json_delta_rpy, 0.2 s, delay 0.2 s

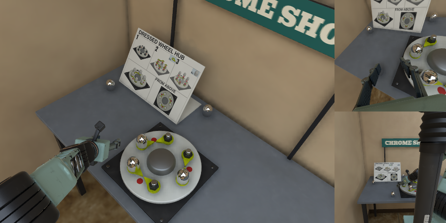R 512 137 137, 58 42 -69, 60 -80 1, 69. Base. Camera 236 -403 951, 50 45 -74, 71 -70 6

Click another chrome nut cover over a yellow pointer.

{"arm": {"position": {"x": -12.7, "y": 19.2, "z": -16.7}, "rotation": {"roll": -0.1, "pitch": 0.2, "yaw": 2.3}}}
